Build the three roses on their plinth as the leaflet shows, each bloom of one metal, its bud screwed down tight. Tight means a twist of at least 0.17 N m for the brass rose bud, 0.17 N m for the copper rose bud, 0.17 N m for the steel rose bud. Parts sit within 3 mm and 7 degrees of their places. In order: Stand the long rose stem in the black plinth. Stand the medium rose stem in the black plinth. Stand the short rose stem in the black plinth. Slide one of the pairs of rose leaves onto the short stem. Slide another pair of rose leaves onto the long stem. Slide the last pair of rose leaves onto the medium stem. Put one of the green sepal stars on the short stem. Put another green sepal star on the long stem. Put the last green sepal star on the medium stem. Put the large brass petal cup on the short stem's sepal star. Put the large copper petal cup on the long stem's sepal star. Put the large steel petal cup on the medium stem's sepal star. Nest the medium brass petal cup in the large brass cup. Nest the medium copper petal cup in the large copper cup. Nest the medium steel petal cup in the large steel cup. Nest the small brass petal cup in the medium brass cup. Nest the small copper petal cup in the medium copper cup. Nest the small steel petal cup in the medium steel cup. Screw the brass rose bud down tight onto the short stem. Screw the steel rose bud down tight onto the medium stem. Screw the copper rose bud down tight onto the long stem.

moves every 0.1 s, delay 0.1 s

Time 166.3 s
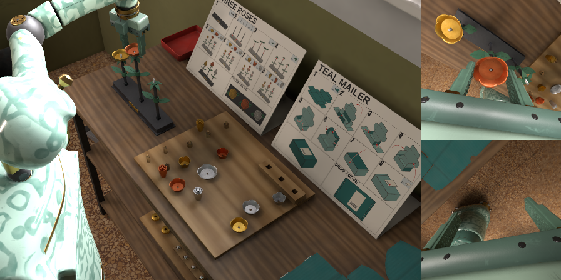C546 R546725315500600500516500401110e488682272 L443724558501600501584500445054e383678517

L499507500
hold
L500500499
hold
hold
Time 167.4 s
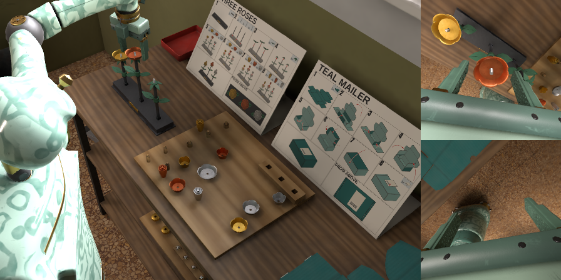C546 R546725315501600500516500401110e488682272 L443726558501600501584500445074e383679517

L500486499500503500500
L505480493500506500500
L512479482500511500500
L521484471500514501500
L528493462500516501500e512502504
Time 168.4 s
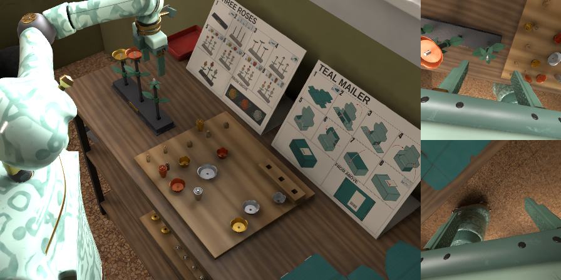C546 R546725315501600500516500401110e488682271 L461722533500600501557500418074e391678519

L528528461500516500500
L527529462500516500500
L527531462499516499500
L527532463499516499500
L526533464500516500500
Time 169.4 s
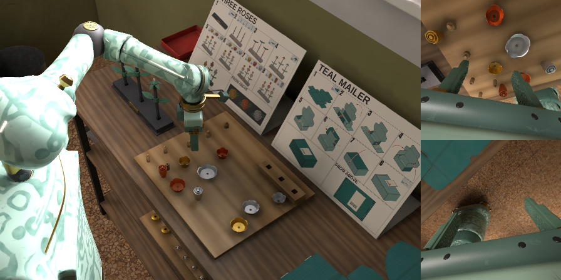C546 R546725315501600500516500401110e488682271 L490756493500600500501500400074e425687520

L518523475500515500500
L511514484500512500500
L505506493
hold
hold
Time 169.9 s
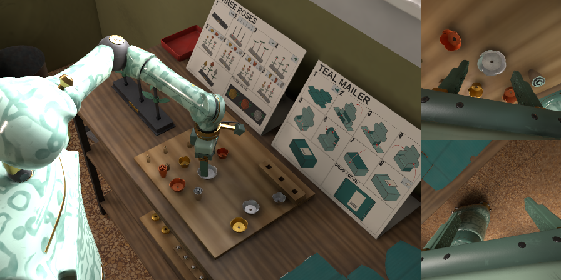C546 R546725315500600500516500401110e488682272 L498766481499600500478500402074e437693516

L499512499500499499500
L498523498
L498523498500499499500
L499516500
L500508500
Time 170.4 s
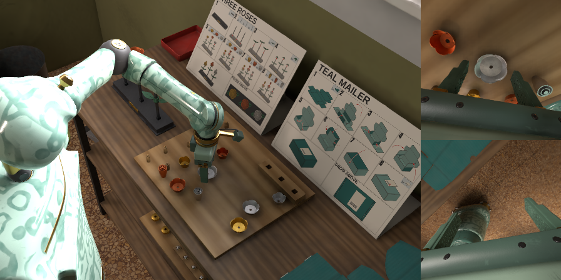C546 R546725315500600500516500401110e488682271 L498773481500600500480500402074e438696515

L500502500
hold
hold
hold
L499499500500500500460
L500499500500500500460
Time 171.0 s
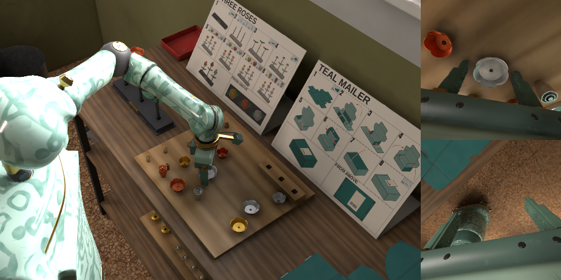C546 R546725315500600500516500401110e488682271 L498776481501600500480500402074e438697515

L500500500500500500460
L500500500500500500490
L499492500500500500490
L498478501500500500490
L495465508500501500500
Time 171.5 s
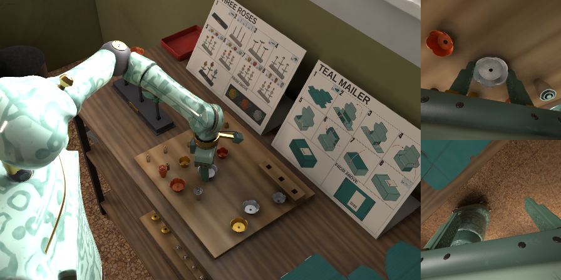C546 R546725315500600500516500401110e488682271 L497773481501600500480500402054e438697515

L489458518
L483458527
L478461534500501501500
L476465539500502501500
L475468541
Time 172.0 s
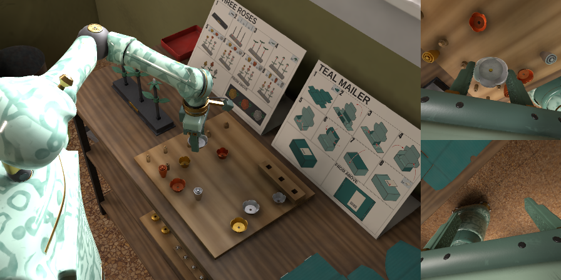C546 R546725315500600500516500401110e488682271 L490752494501600500478500402054e425687520

L474471542500501501500
L474471543
L474472542500501500500
L474473542500501500500
L473473543500501501500
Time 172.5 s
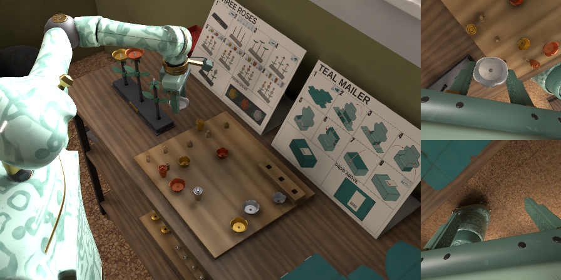C546 R546725315500600500516500401110e488682271 L476737516501600499476500403054e405681522

L473472543
L477475538501501501500
L482480529501502500500
L488487519
hold
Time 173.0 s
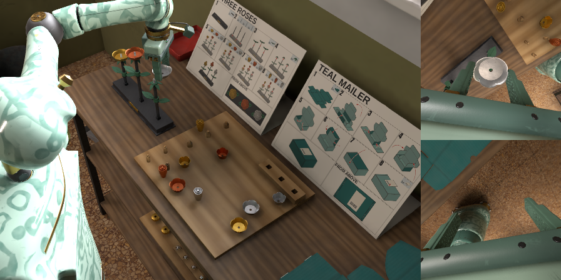C546 R546725315500600500516500401110e488682271 L465724535501600500473500404054e395678520

L499499502
hold
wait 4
L500500499
hold
hold
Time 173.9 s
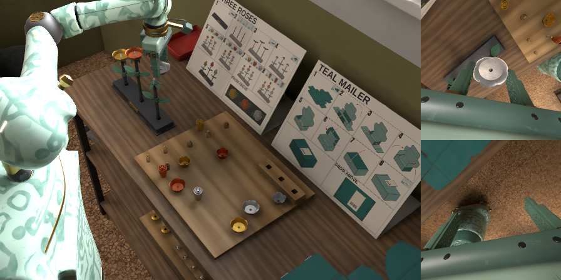C546 R546725315501600500516500401110e488682271 L464724536500600500473500404054e394678520

hold
L492505500e492502499
L485511500e486503497
L485513501
L489512500
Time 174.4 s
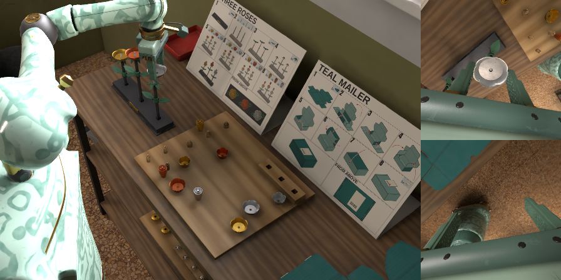C546 R546725315500600500516500401110e488682271 L460727536500600500473500404054e391679520

L495509500
L498507500
L499506500
L499505500
L500508500
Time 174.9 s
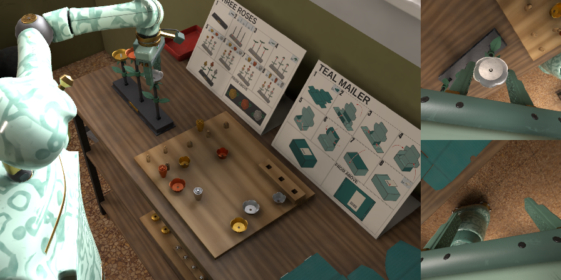C546 R546725315501600500516500401110e488682271 L458732536500600500473500404054e388679519

L500511500
L500508500
hold
hold
hold
L499500500500500500510
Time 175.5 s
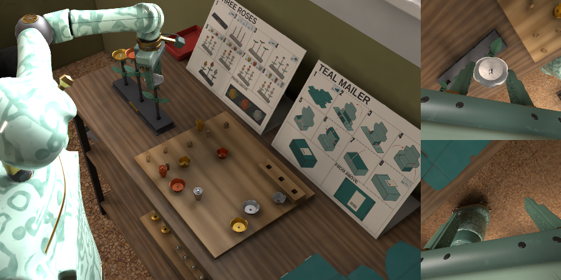C546 R546725315501600500516500401110e488682271 L459735536500600500473500404054e388679519

hold
hold
hold
L500498500
L500491499500499500500
L502484497500498500500
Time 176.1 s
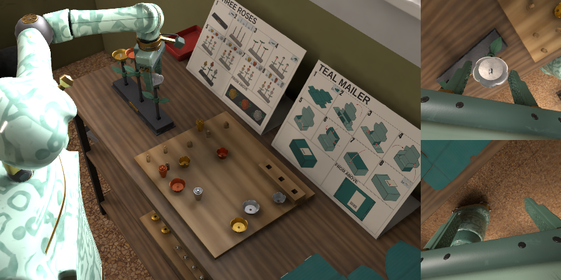C546 R546725315500600500516500401110e488682271 L458735536500600500473500404064e388679519

L507483488500497500500
L514485477500495500500
L521490466500494500500
L525494458500494500500
L527499455500495500500
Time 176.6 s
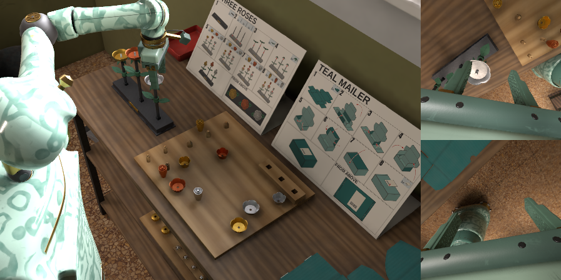C546 R546725315501600500516500401110e488682271 L464728527501600500481500402064e392678520

L527503454499495500500
L527505454499494500500
L526507454499494500500
L525510455499494500500e538505500
L525512455500494500500e539504498
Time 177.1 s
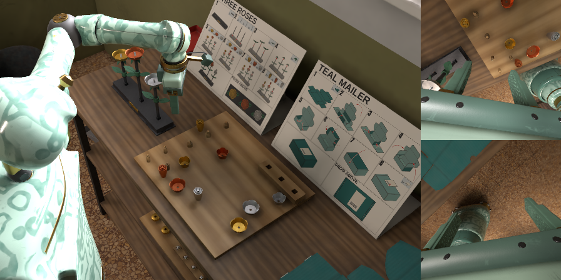C546 R546725315501600500516500401110e488682271 L479730503500600500491500400064e409681522

L525513455500494499500e541504495
L525515456499494499500
L525516456499494500500
L524518456500495500500
L523519457500495499500
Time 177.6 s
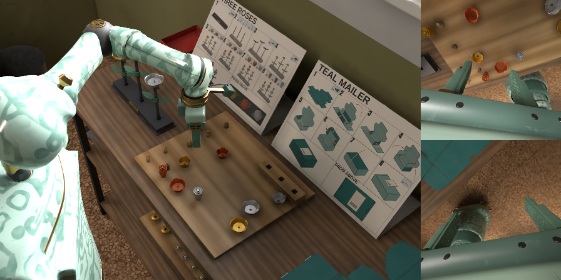C546 R546725315501600500516500401110e488682272 L492737478499600500503500400064e433684518

L524521457499494499500
L523522459499494499500
L523523459500494499500
L523525459500494500500
L523526460499494499500
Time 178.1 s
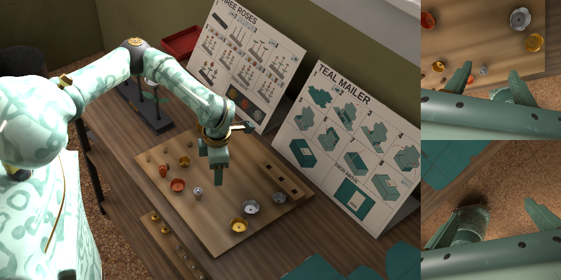C546 R546725315501600500516500401110e488682272 L505749456499600500513500401064e455690507

L522527461499494499500
L520527463500494499500
L516524470500494499500
L512518479500495499500
L506510490499497499500
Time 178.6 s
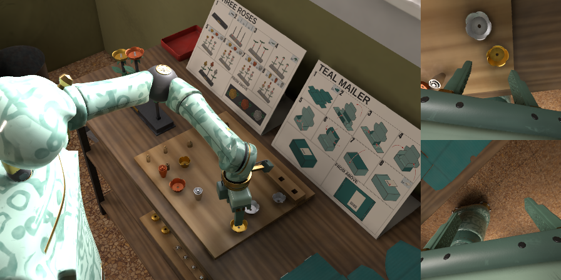C546 R546725315500600500516500401110e488682272 L516763436499600500525500403064e470699490

hold
hold
L499499501500500500500
hold
hold
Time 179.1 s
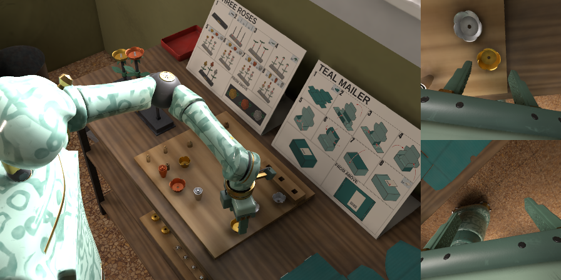C546 R546725315500600500516500401110e488682272 L517766433500600500527500404064e471701488

hold
L500500500
L501505502
L503514504500499500500
L503519505
L501518503500499500500
L500512501
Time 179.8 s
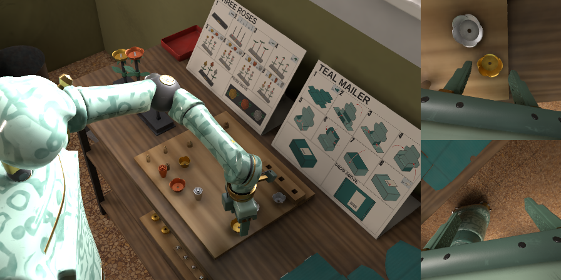C546 R546725315500600500516500401110e488682271 L519771434499600500528500404064e471703487

L499505500
hold
hold
hold
hold
L500499500500500499460
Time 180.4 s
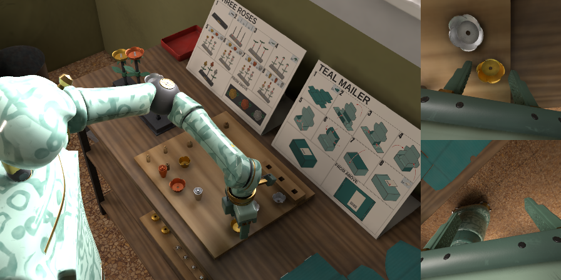C546 R546725315500600500516500401110e488682271 L519774435500600500529500404064e470705487

L500499500500500499460
L499500500500500500460
L499500500500500500490
L499495501500499500490
L498487502500499500490
L495478508500498500500
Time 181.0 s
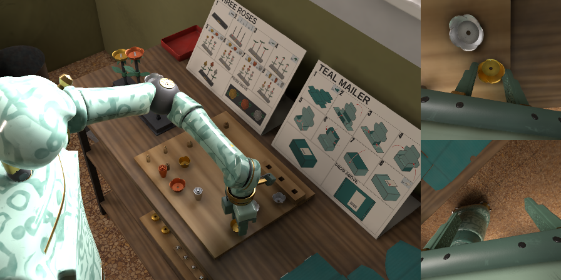C546 R546725315500600500516500401110e488682272 L518773435500600500529500404043e470705487

L488471517500496500500
L482468527500495500500
L478466534500495501500
L476467538500494501500
L475469540500494501500
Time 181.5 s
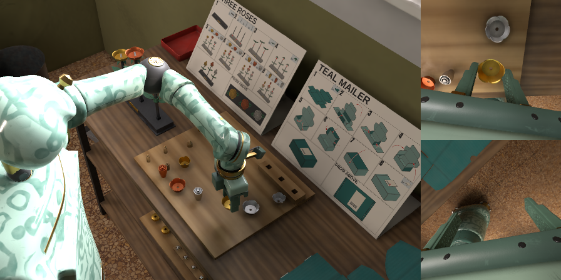C546 R546725315500600500516500401110e488682272 L512758445501600500536499407043e463695499

L475471541500495501500
L475473542501495501500
L474474543501494501500
L473475544500494501500
L472476544500495501500
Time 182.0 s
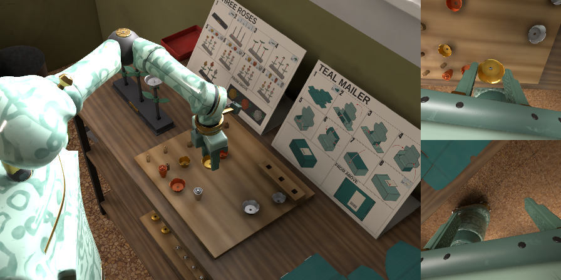C546 R546725315500600500516500401110e488682271 L498743467501600500545500411043e443685514

L472478544500495501500
L473479546500494501500
L473480546500494501500
L472482546501495501500
L472483546501495500500
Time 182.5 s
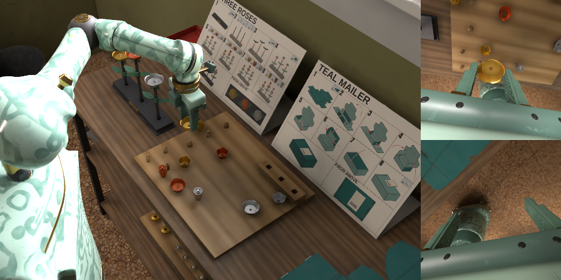C546 R546725315500600500516500401110e488682271 L484731491500600499554499416043e418680521

L472484547500494500500
L472485547500494501500
L472486547501495501500
L471487547501495501500
L471487548500494500500
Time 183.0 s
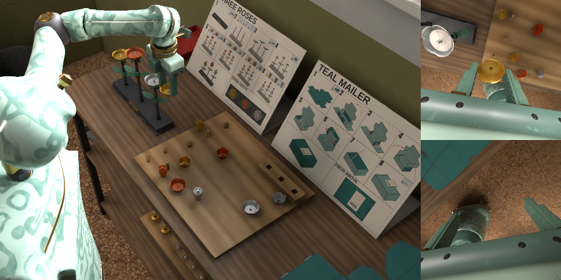C546 R546725315500600500516500401110e488682271 L470723516500600500562500422043e398679521

L471488548500494500500e480503496
L471490548501495500500e484504496
L471492547501495501500e489503497
L471493548501494501500
L471495548501494500500
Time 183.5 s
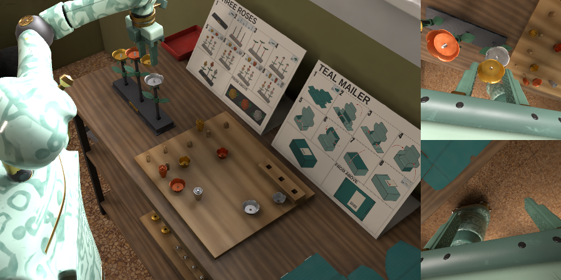C546 R546725315501600500516500401110e488682271 L454717542500600499570499428043e388680519

L470497548501495500500
L471499547501495500500
L471504547501495501500
L471510547501494501500
L475518542501494500500
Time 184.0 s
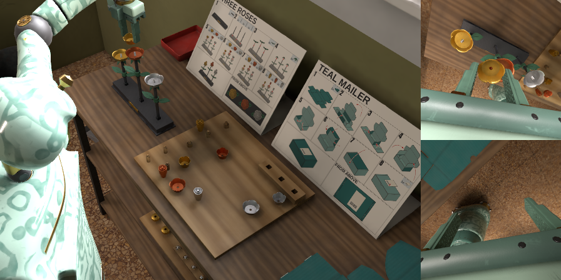C546 R546725315501600500516500401110e488682271 L439717567500600499577499436043e388679519

L479528534501495500500
L485533524502495500500
L492531513502494500500
L497522505
L499510502501498500500
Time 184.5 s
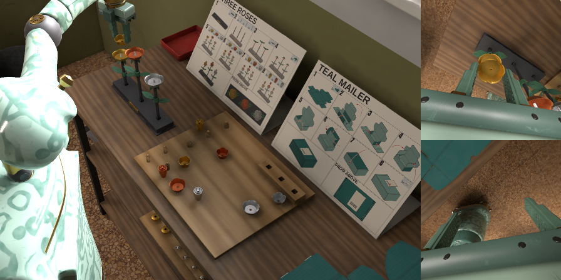C546 R546725315501600500516500401110e488682271 L429731583500600500583500444043e393680520

hold
hold
hold
Re500499500 L498502494e493505498
L496505490500501500500
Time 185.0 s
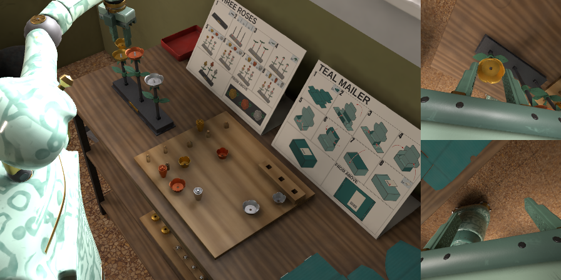C546 R546725315501600500516500401110e488682271 L429734583500600501584500446043e393680520

L495507490
L496507493
L498506496499500500500
L499505499
L500504500
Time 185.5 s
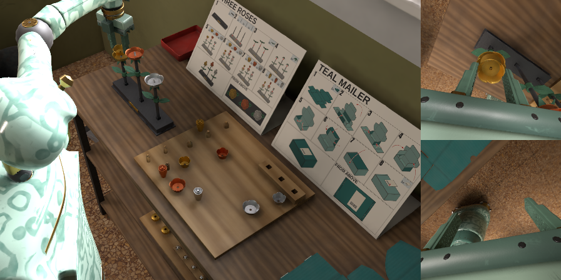C546 R546725315501600500516500401110e488682271 L427737579500600500584500445043e388682519

L500505500
L500508500
L500509500
L499506500
hold
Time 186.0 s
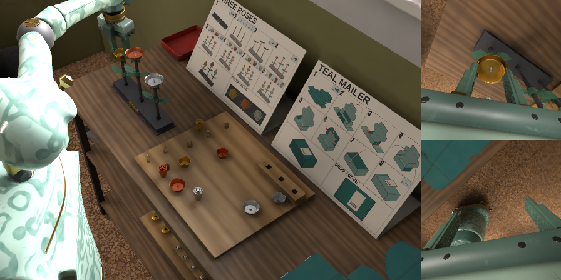C546 R546725315501600500516500401110e488682271 L428741579500600500584500445043e388682519

hold
hold
hold
L500500499500500500520
hold
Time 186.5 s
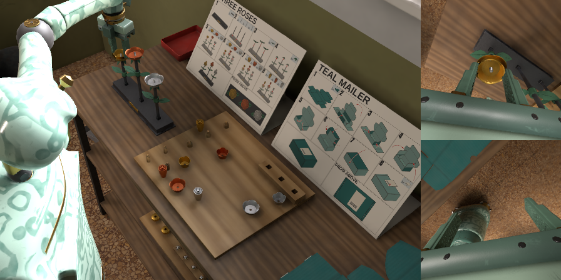C546 R546725315501600500516500401110e488682271 L427742579500600500584500445043e388682519

hold
hold
L500497500
L500486500500502500500
L500473498500504500500
L500461492500507500500
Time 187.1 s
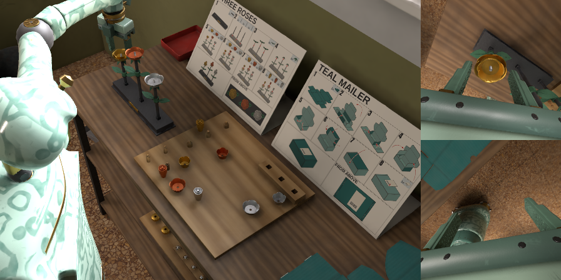C546 R546725315501600500516500401110e488682271 L428739579500600500583500444063e388682519

L501455484500510500500
L503459473500511500500
L507468463500511501500e483499494
L511480455500511501500e482500493
L515492452499511500500e482499492
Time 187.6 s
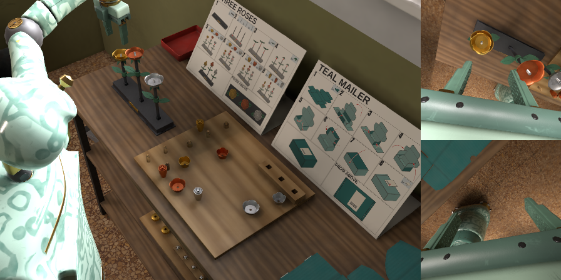C546 R546725315501600500516500401110e488682271 L429719568500600501572500431063e381680516

L517501450499512500500e485500493
L519508450499512500500e490501495
L520514451498511500500e494502497
L520517452498511500500e498503499
L520520453499511500500e502504501
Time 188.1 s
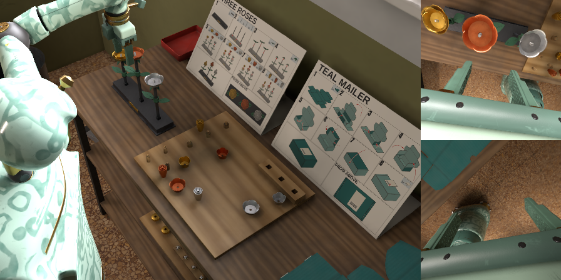C546 R546725315500600500516500401110e488682271 L439720542500600501556501417063e374681513

L521522455499511500500e506504503
L522523456499511500500e509504505
L522525456499512500500
L522525456499512499500
L521526457499511499500
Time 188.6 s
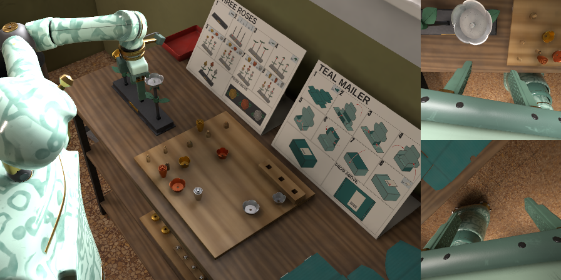C546 R546725315501600500516500401110e488682271 L450732518499600501538501407063e378682515

L522527457499511500500
L522527458499511500500
L522527458500512499500
L522528458500512499500
L522528458499511500500
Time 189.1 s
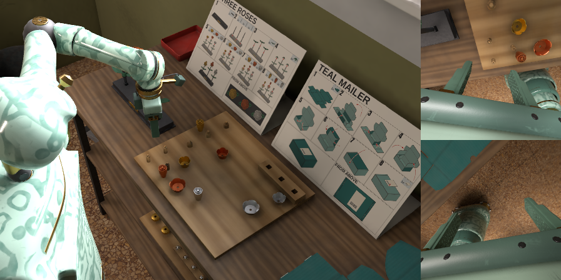C546 R546725315501600500516500401110e488682271 L461747496500600501518501402063e395682520

L522527458499511500500
L521527458500511499500e553506499
L520526459500511499500e553506495
L516520465499512499500
L510515474499511500500
